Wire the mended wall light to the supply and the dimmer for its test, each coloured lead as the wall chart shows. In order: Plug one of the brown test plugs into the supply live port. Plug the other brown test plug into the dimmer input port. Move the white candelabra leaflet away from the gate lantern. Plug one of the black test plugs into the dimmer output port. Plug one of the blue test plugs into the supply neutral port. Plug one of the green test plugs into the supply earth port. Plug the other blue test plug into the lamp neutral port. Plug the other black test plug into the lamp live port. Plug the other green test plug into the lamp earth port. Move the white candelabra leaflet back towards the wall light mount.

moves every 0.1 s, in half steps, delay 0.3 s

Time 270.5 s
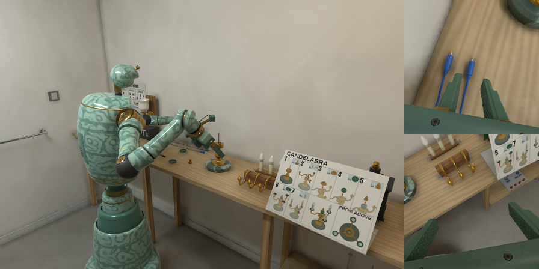C518 R515606520555578531549500413110e429603481 L495667705545582465438500421031e398619714

L512524489
L507518493
L504512498
L501506498
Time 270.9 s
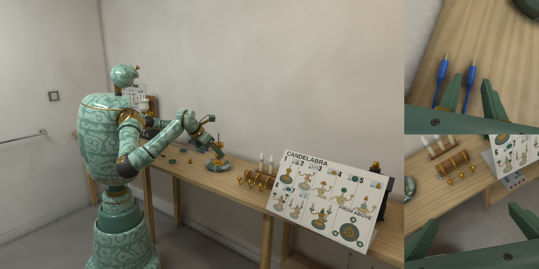C518 R515606520555578531549500413110e429603481 L499676702544582463436500423031e405620708

hold
hold
L500504500
hold
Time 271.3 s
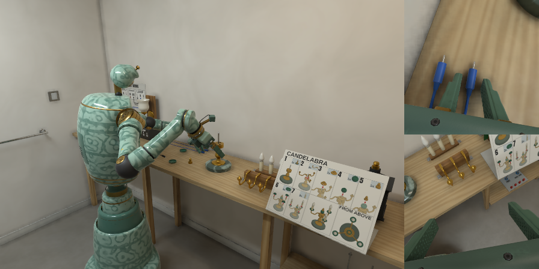C518 R515606520555578531549500413110e429603481 L500679701544582463436500423031e406620705

L500506500
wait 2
L502504497502498501469
L506502494
L506500494500500500500
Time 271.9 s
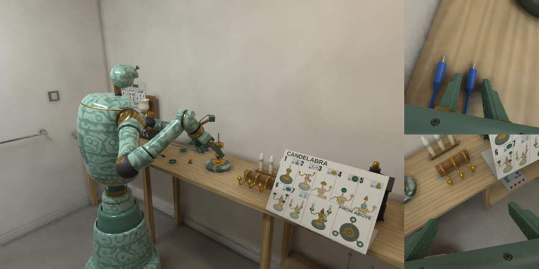C518 R515606520555578531549500413110e429603481 L500679701544582463436500424031e407620705

hold
hold
hold
L498480496
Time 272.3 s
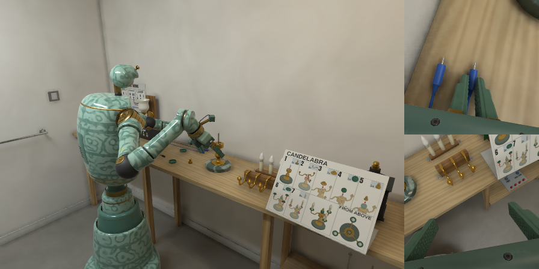C518 R515606520555578531549500413110e429603481 L501679700544582463436500423011e407620705

L494456494
L491428492
L488412490
L486400488e482468541
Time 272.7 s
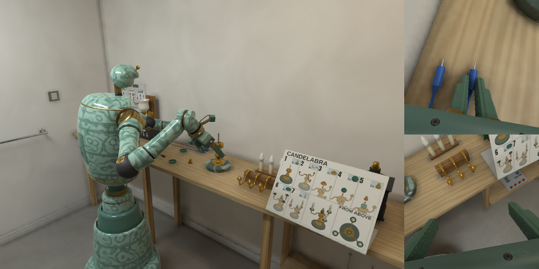C518 R516606520555578531549500413110e429603481 L501677699544582464436500423011e407620705

L484396487
L482396488499498502500
L480394487
L477396487497496501500
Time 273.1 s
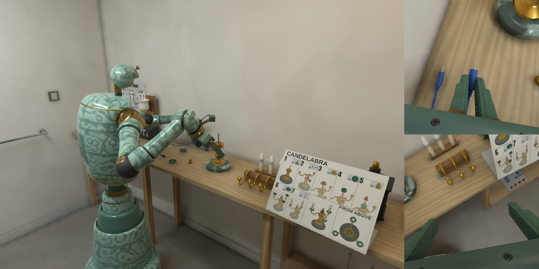C518 R515606520555578531549500413110e429603481 L498659698545582464437501423011e402616713

L473396487497494501500
L466398487500492500500
L458402487500492500500
L448408488499488502500
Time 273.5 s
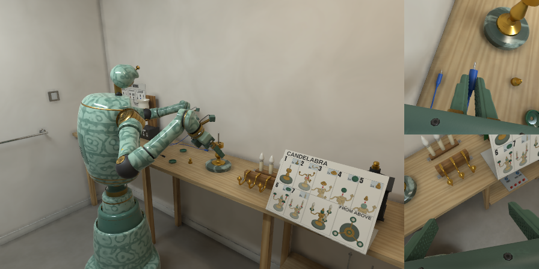C518 R515606520555578531549500413110e429603481 L494637695546582465439500421011e399608720

L439416486499484502500
L425428487499480502500
L414444489499478502500
L405462492499474502500
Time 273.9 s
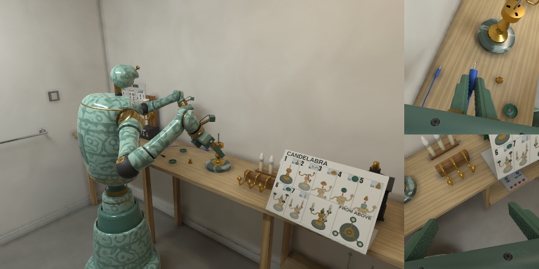C518 R515606520555578531549500413110e429603481 L485618693548582470446501416011e394599726

L405476492499472502500
L415486494499476502500
L431492495499480502500
L461496498
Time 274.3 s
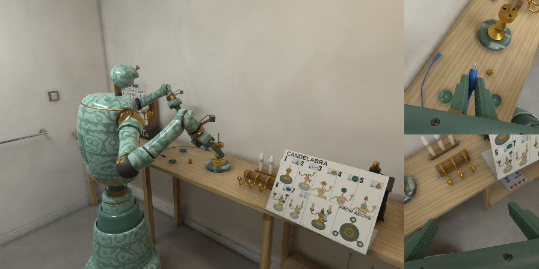C518 R515606520555578531549500413110e429603481 L467607691553582479462501407011e382591734

L486498500499496502500
hold
L500500500
hold
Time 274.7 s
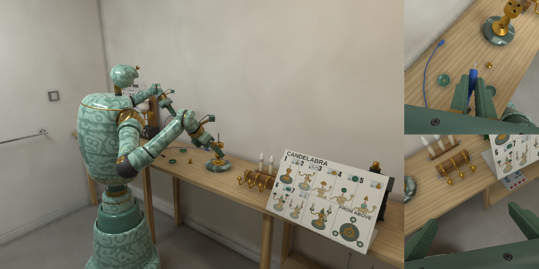C518 R515606520555578531549500413110e429603481 L455606690555582485473500404011e371587737

hold
hold
hold
hold
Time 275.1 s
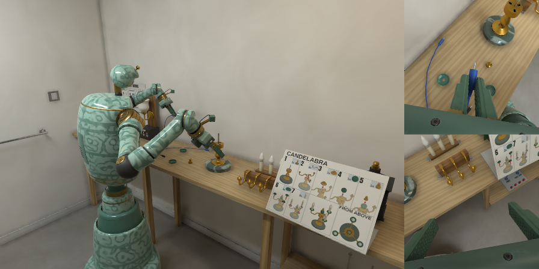C518 R515606520555578531549500413110e429603481 L456606690555582485474500404011e371587737

hold
B500503503
B500509509
B500517516
B499524523
B498531530
B498538537
B498543542
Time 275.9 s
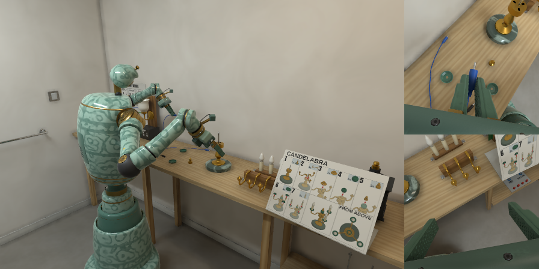C518 R516606526554578532551500414110e430603486 L452606694555582487476500403011e365587740

B498549548
B497554553
B496558557
B496561559
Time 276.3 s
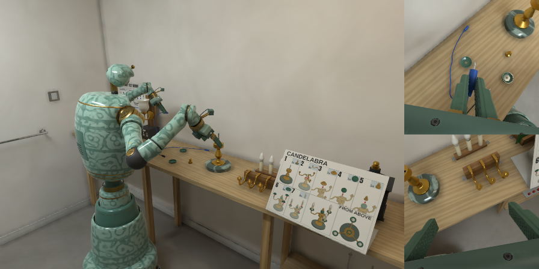C518 R514606554550578538560500420110e433603505 L433606715556582492486500401011e343587751

B496562560
B496562560
B496562561
B496560559
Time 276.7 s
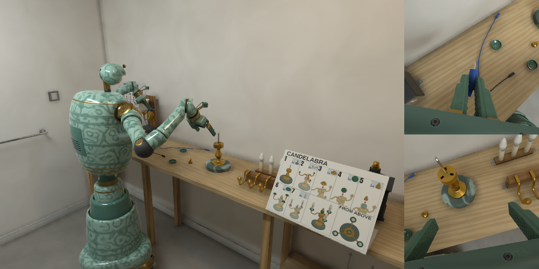C518 R506606598544578545572500430110e434603536 L400606743557582501502500400011e305587764

B496558556
B496556554
B497550549
B498545544
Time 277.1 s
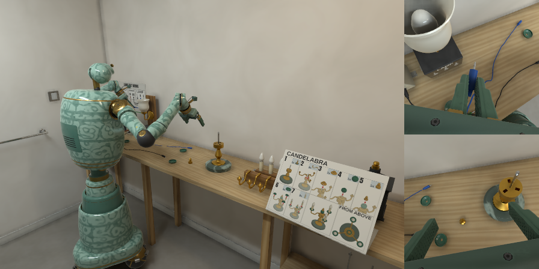C518 R489605642535578552583500444110e430603568 L360606767556582511519500402011e263587771

B498540539
B499533532
B499526525
B499519518
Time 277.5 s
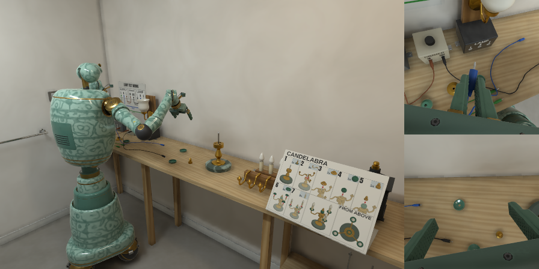C518 R469605676527578557590500457110e421603595 L323606781554582519534500406011e226587771

B500511511
hold
hold
hold
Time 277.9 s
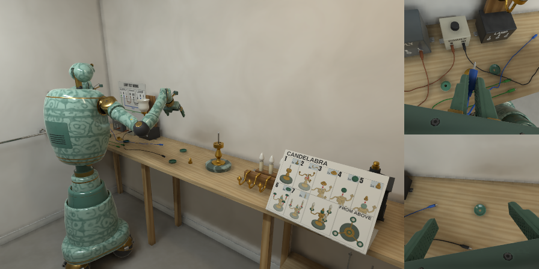C518 R457605693523578558593500464110e415603608 L302606786552582523541500409011e207587769

hold
hold
hold
hold
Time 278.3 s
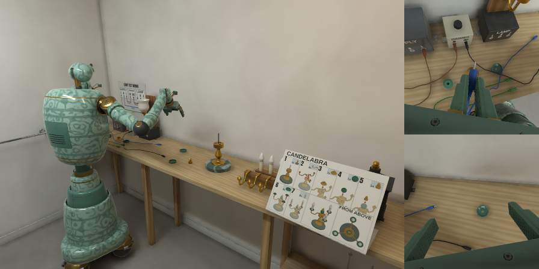C518 R456606695522578559594500465110e415603610 L301606787552582524542500409011e205587769

hold
L496502502500498500500
L483510522500490500500
L466522545500482500500
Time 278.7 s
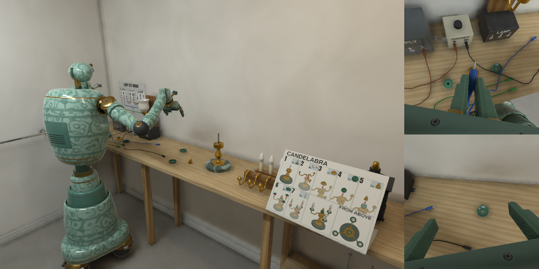C518 R456606695522578559593500465110e415603610 L301606787552582524542500409011e206587769

L454534563500476500500
L447544573500472500500
L448552578500470500500
L453558579501472498500
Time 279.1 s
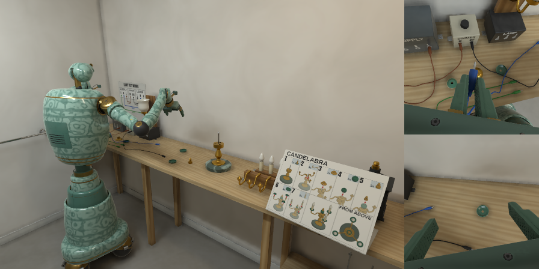C518 R456606695522578559594500465110e415603610 L298608791550582527548500412011e203588767

L465564575503476499500
L474572572502480501500
L485580567500482500500
L495584559501486498500
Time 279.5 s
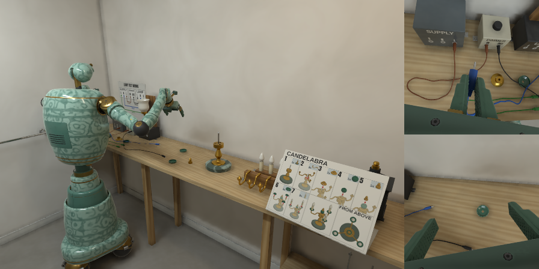C518 R456606695522578559594500465110e415603610 L287619807544582536564499423011e198592762

L504588555503488499500
L512588551502490501500
L517590547500494500500
L522590543501496498500
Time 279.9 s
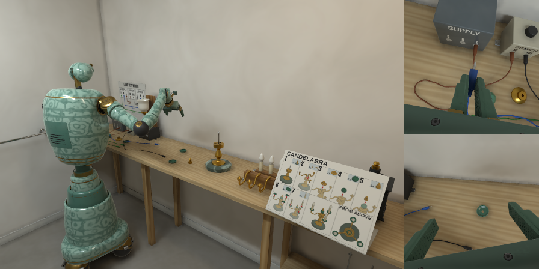C518 R456606695522578559593500465110e415603610 L283635821539582541573499432011e200599762

L525588538
L527584535
L523568527
L520554520
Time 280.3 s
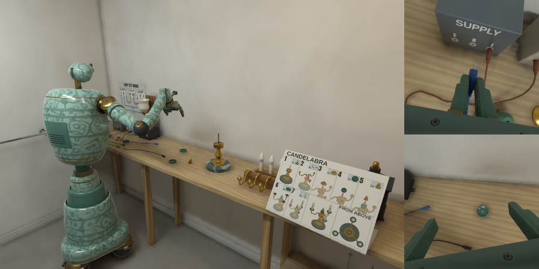C518 R456606695522578559593500465110e415603610 L286654831537582543576500435011e208608764

L512528510
hold
hold
hold
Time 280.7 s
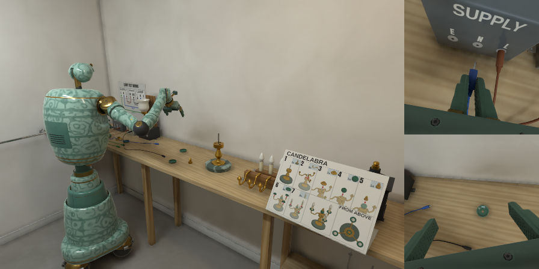C518 R456606695522578559593500465110e415603610 L290670837537582544577500436011e217615765

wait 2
L500498500
hold
L500498500
hold
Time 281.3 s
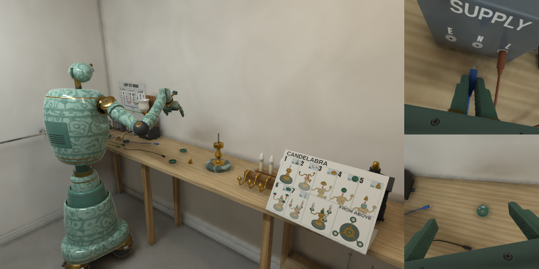C518 R456606695522578559593500465110e415603610 L291671838537582544577500436011e218616765

hold
L508500510
L517500518
L522500522500502500500
L519500522
L513500516
L508498510
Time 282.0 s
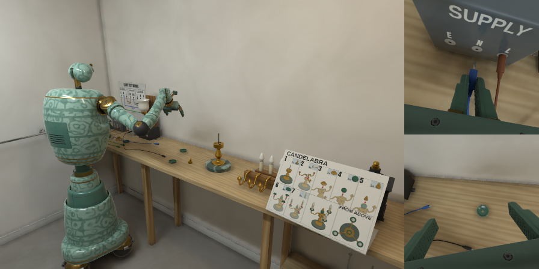C518 R456606695522578559593500465110e415603610 L293671840537582544576500435011e221616766

L504498508
L506498506
L509498508
L513498509
